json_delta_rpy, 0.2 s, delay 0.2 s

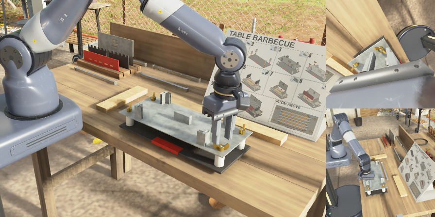R 294 -499 107, 0 0 -100, -95 31 0, 33. Base. Camera -414 -871 582, 70 56 -45, 63 -77 2

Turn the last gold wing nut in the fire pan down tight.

{"arm": {"position": {"x": 0.2, "y": -0.2, "z": -11.0}, "rotation": {"roll": 0.0, "pitch": 0.0, "yaw": 6.5}, "grip": 0.42}}
